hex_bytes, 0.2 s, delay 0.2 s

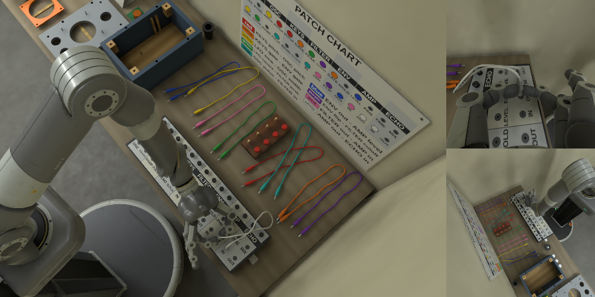R -26 1103 95, 47 53 -71, -84 2 -54, 3, tips 0 -15 156, 30 95 176, 0 12 159, -30 95 176. Base. Camera 1184, -2 95 32, 100 2 0

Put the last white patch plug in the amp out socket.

7EE7FF80C800800800FFF800800800800800800800800800800800800800800800
